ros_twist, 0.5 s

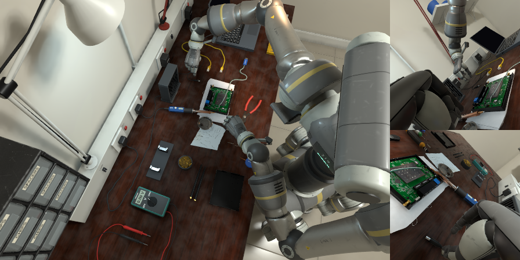R 285 -638 63, 0 -1 -100, 66 75 -1, 12, tips 12 22 105, 13 57 106, 6 37 58, -8 34 51, -19 34 46. L 296 -306 110, 0 -58 -82, 0 82 -58, 0, tips 18 -37 68, 15 -40 104, 5 -37 63, -8 -34 55, -19 -33 50. Camera 618 25 945, -19 -39 -90, -89 45 -1

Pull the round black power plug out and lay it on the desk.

right_twist: {linear: {x: -0.001, y: 0.000, z: 0.061}, angular: {x: 0.00, y: -0.01, z: -0.09}}
right_gripper: {position: 0.023}
right_thumb: {thumb_x: 0.000, thumb_y: -0.007, thumb_z: 0.000}
right_index: {index_x: 0.001, index_y: 0.006, index_z: 0.000}
right_middle: {middle_x: -0.002, middle_y: 0.000, middle_z: 0.008}
right_ring: {ring_x: 0.000, ring_y: 0.000, ring_z: 0.005}
right_little: {little_x: 0.002, little_y: -0.002, little_z: 0.005}
left_twist: {linear: {x: 0.000, y: 0.000, z: 0.000}, angular: {x: 0.00, y: 0.00, z: 0.00}}
left_gripper: {position: 0.000}
left_thumb: {thumb_x: 0.000, thumb_y: 0.000, thumb_z: 0.000}
left_index: {index_x: 0.000, index_y: 0.000, index_z: 0.000}
left_middle: {middle_x: 0.000, middle_y: 0.000, middle_z: 0.000}
left_ring: {ring_x: 0.000, ring_y: 0.000, ring_z: 0.000}
left_little: {little_x: 0.000, little_y: 0.000, little_z: 0.000}
